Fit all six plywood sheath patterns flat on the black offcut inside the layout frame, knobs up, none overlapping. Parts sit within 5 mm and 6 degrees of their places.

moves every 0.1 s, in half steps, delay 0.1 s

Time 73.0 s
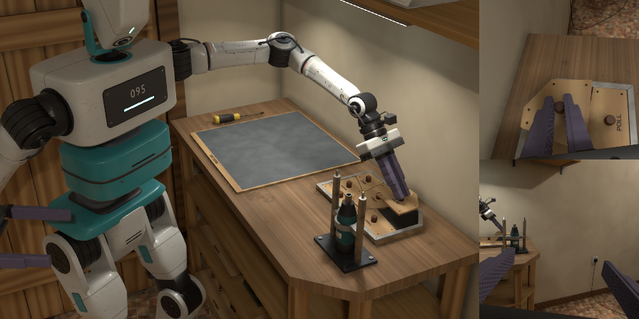C529 R406671481600507498498506400128e331695551 L602715572535579450418500442015e526638654

L501528491500508500500
L503528495
L502522497
L500516500501500498500
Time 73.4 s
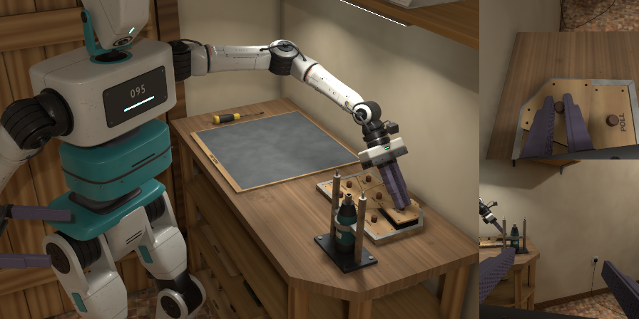C529 R406671481600507498498506400128e331695551 L603721571533579449416499445015e527642651

hold
hold
hold
L500504500
L500508500
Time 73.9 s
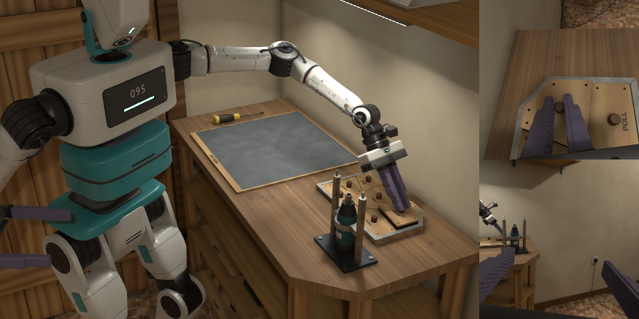C529 R406671481600507498498506400128e331695551 L603722571534579449416500445015e527643651

L500508500
L500508500
L500508500
L500506500
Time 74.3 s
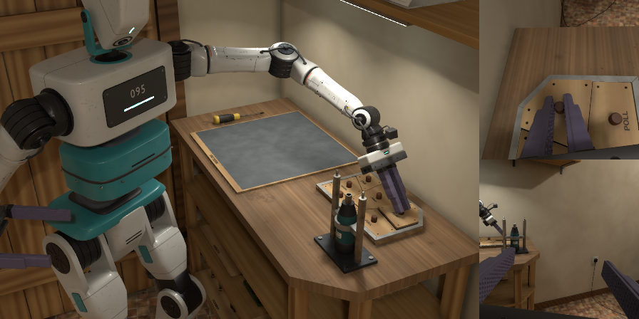C529 R406671481600507498498506400128e331695551 L603724571534579449416500445015e527644651

L500504500
L500504500
L500504500
L500504500
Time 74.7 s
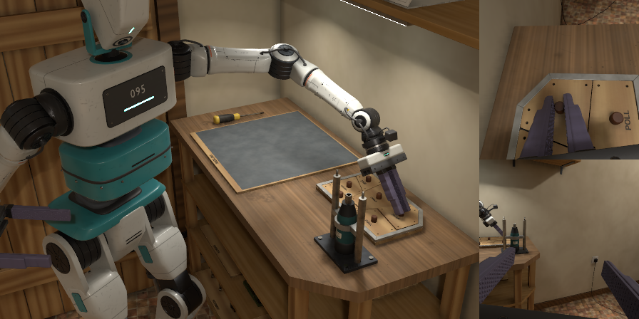C529 R406671481600507498498506400128e331695551 L603725571534579449416500445015e527644650

hold
hold
L499500502500500500525
hold
L500500500
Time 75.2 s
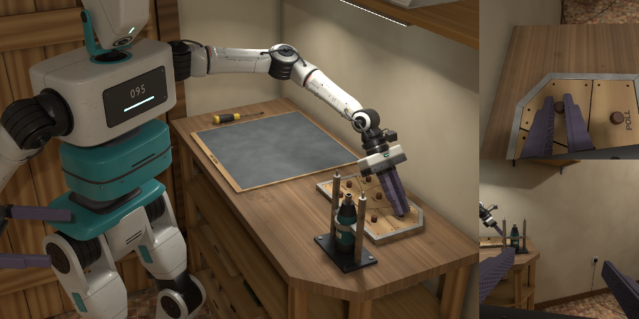C529 R406671481600507498498506400128e331695551 L603725571534579449416500445015e527644651

hold
hold
hold
hold
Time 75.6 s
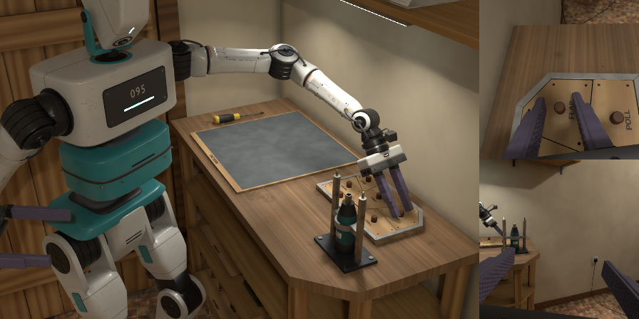C529 R406671481600507498498506400128e331695551 L603725571534579449416500445040e527644650

hold
L499492502
L498482503
L494466508500496500500
L491454511500492500500
L483442515500482500500
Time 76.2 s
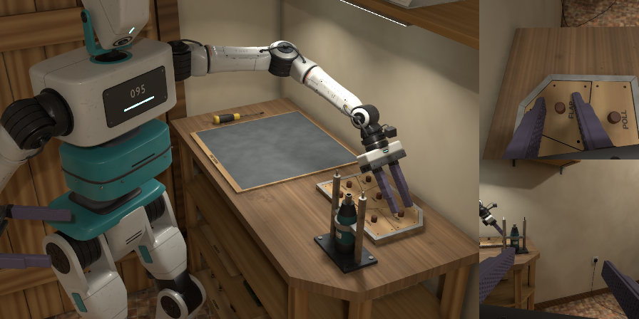C529 R406671481600507498498506400128e331695551 L602720572535579450418500443040e526640655

L471436519501474503500
L459434521501470503500e483446544
L454440522500470500500e482452538
L453450519500472500500e482468534
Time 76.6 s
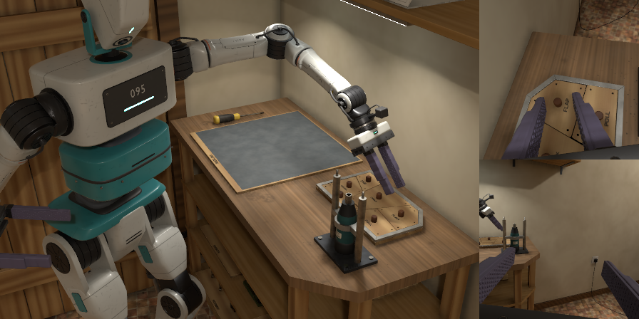C529 R406671481600507498498506400128e331695551 L595705576544579457430500428040e523628664

L457460517501474503500e486488529
L464468514499480502500e489490519
L471478512500486500500e492496516
L478484507502490501500e497496505
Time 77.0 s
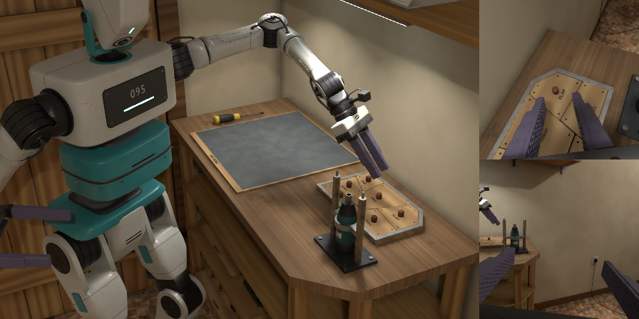C529 R406671481600507498498506400128e331695551 L586697580551579465444500417040e520626670

L488492504502492501500e499496502
L494496501
hold
hold
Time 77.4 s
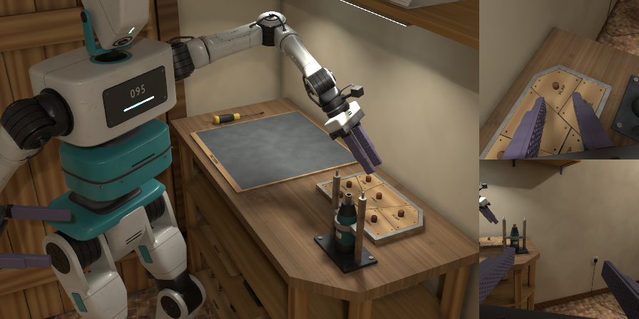C529 R406671481600507498498506400128e331695551 L583695581552579468447500415040e520625670

hold
hold
hold
hold
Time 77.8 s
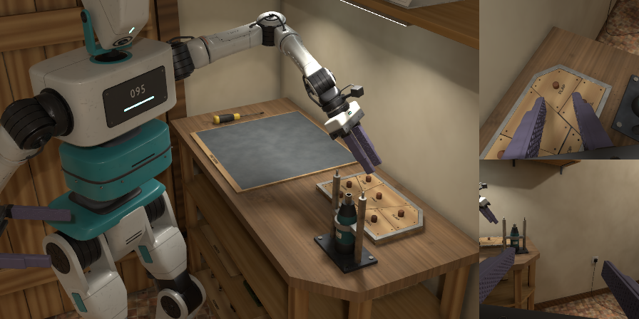C529 R406671481600507498498506400128e331695551 L583695581552579468447500415040e520625670

hold
hold
hold
hold
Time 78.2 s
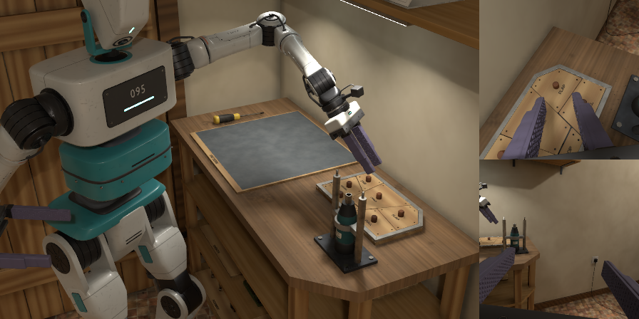C529 R406671481600507498498506400128e331695551 L583695581552579468447500415040e520625670

done
